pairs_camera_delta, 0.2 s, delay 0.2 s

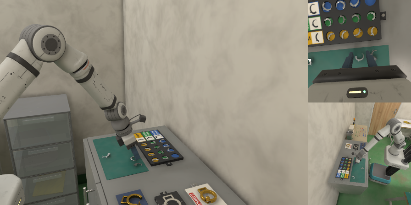R -80 219 1071, 31 83 47, 36 35 -86, 38. Base. Camera 599, 2 -94 -34

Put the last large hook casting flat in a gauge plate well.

position x=-3 y=+9 z=+5 rotation rx=-0.1 ry=-4.7 rz=-2.2
